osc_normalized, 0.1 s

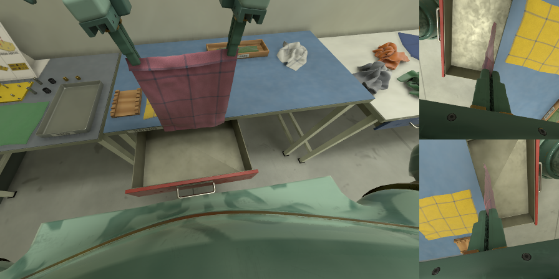R 454 -114 1206, 1 13 -99, -100 0 -1, 2. L 455 115 1205, 0 -14 -99, 100 -1 0, 2. Base. Camera 116 -8 1399, 47 -7 -88, -15 -99 0

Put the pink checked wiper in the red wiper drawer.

[0.000, 0.002, 0.000, 0.000, 0.000, 0.000, 1.00, 0.000, 0.000, 0.000, 0.000, 0.000, 0.000, 1.00, 0.001, 0.090, -0.002]
